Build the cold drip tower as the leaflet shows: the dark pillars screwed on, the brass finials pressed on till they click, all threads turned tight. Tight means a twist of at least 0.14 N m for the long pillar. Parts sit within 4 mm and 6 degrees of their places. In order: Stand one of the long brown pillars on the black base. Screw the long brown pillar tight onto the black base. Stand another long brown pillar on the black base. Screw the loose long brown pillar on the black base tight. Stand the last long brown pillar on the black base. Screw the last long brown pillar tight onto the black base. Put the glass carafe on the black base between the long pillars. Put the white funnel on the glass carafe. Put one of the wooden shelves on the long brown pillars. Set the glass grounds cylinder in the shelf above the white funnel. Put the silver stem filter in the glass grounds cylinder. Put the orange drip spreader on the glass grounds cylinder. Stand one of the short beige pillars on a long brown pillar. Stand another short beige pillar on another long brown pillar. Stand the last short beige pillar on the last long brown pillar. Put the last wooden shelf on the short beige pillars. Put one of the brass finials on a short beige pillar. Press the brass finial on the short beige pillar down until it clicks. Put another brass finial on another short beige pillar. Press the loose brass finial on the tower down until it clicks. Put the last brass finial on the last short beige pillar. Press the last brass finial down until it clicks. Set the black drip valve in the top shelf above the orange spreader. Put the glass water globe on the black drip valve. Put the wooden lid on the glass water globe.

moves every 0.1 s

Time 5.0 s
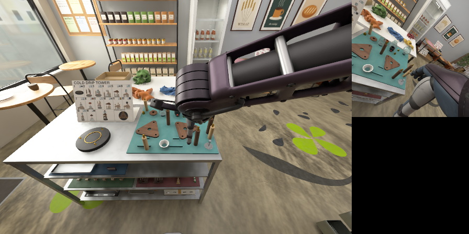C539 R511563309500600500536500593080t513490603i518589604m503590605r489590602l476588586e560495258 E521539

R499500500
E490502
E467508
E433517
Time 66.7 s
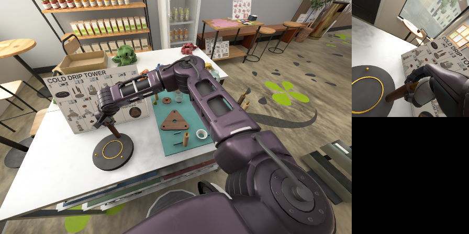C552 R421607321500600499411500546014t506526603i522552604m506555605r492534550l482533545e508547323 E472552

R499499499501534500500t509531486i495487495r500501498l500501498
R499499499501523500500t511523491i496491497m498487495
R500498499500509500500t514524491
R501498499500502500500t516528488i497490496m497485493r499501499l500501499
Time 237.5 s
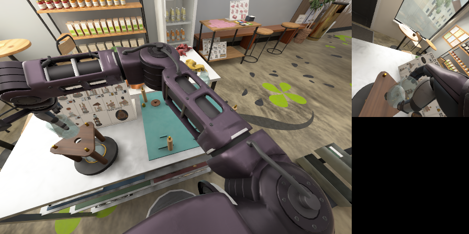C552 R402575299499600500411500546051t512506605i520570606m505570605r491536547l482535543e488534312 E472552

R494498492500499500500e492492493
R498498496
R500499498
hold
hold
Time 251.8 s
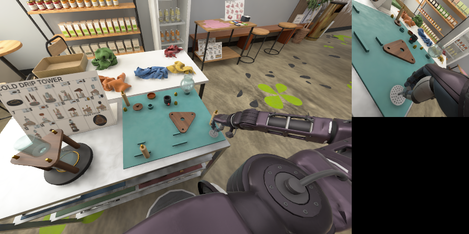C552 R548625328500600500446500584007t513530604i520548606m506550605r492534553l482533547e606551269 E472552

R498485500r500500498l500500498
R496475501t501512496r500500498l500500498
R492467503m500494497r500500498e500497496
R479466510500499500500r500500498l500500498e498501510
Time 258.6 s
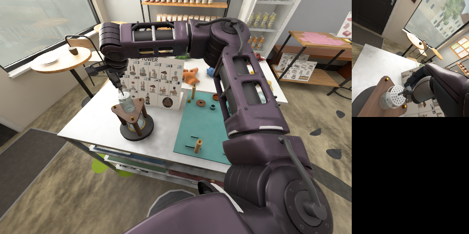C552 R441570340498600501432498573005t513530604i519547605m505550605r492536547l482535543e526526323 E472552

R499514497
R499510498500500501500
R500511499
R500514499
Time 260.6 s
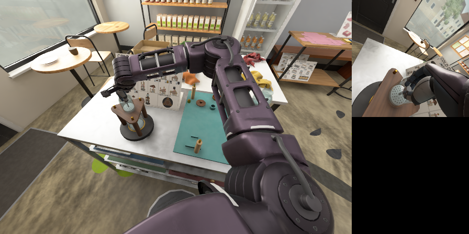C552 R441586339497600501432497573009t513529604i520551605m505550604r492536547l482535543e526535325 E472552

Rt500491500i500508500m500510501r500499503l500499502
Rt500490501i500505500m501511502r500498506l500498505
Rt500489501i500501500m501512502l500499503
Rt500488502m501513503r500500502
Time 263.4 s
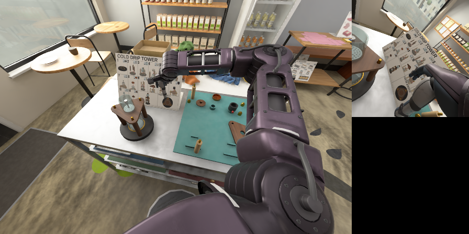C552 R482589359498600501458498591073t513496605i520582606m506582605r492534556l482533550e557538321 E472552

R547516521500510499500e528509489
R547516521500510499500e526506488
R546516521500510499500
R547516521500511499500
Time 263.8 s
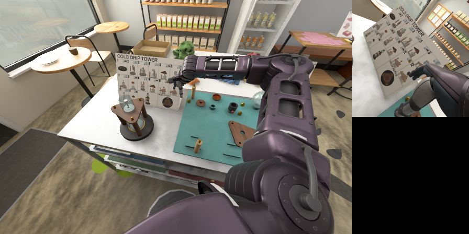C552 R503597369499600501472499596073t513496605i520582606m506582605r492534556l482533550e569542316 E472552

R547516521500511500500
R547515522500511500500
R547515521500510499500
R546516521500510499500
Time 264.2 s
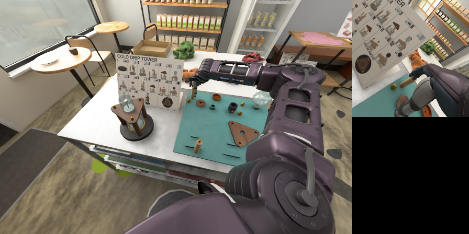C552 R524604378499600500488500599073t513496605i520582606m506582605r492534556l482533550e577546312 E472552

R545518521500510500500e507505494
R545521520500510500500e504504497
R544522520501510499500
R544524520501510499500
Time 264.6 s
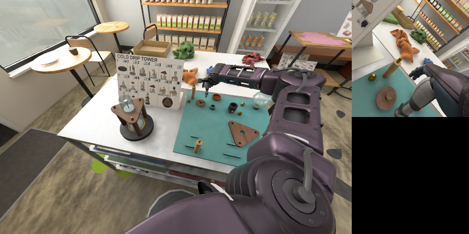C552 R543613388500600500503500600073t513496605i520582606m506582605r492534556l482533550e579549310 E472552

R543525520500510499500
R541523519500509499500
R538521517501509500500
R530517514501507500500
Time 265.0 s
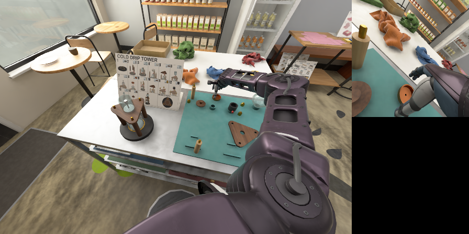C552 R561624396499600500516500599073t513496605i520582606m506582605r492534556l482533550e576554312 E472552

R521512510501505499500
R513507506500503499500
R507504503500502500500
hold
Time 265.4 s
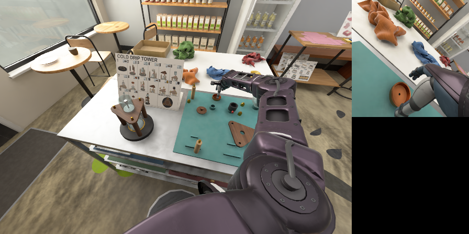C552 R567627399500600500521500598073t513496605i520582606m506582605r492534556l482533550e572557314 E472552

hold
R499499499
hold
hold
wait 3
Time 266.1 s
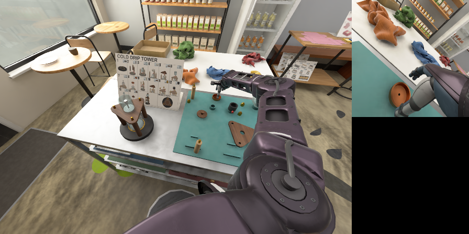C552 R567627399500600500521500598073t513496605i520582606m506582605r492534556l482533550e572557314 E472552

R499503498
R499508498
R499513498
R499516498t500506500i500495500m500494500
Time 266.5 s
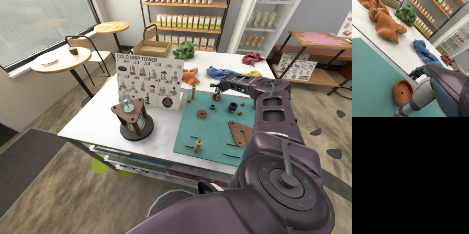C552 R566631399500600500521500598073t513496605i520582606m506582605r492534556l482533550e571559315 E472552

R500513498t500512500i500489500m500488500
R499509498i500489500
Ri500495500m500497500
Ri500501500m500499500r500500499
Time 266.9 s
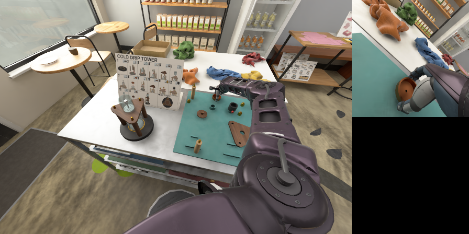C552 R566635399500600500520500598055t513505605i520572606m506574605r492534556l482533550e569562315 E472552

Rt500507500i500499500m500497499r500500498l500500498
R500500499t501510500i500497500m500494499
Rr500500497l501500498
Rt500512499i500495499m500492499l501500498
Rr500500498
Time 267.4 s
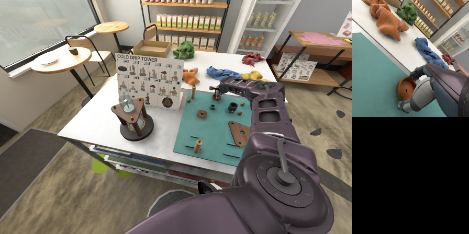C552 R567635399500600500521500598053t513507605i520572605m506573605r492534552l483533547e569562315 E472552

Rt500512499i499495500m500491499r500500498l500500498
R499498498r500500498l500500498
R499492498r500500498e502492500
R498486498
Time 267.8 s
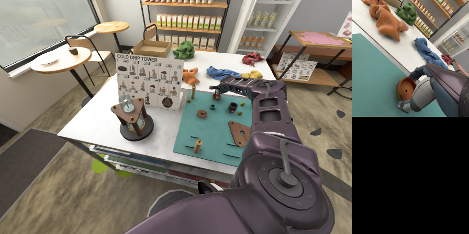C552 R566633399500600500520500598052t513507604i520572605m506572605r492534550l482533545e569561315 E472552

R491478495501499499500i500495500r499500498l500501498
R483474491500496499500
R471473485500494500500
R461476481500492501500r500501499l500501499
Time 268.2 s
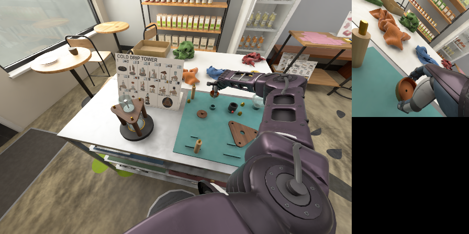C552 R557623394500600501514499599052t513507604i520571606m506572605r491534548l482534544e575554313 E472552

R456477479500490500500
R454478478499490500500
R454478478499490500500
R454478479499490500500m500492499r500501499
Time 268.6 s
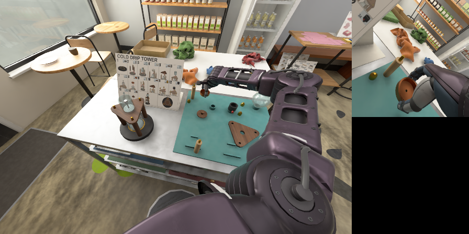C552 R538613385501600501499499600052t513507604i520571606m506572605r492535548l482535543e578550310 E472552

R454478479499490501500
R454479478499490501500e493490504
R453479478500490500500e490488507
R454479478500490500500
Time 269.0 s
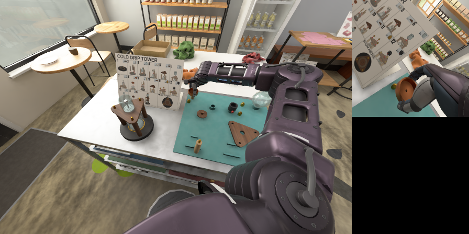C552 R518604376500600501485499599052t513507604i520571606m506572605r492535547l482535543e576546312 E472552

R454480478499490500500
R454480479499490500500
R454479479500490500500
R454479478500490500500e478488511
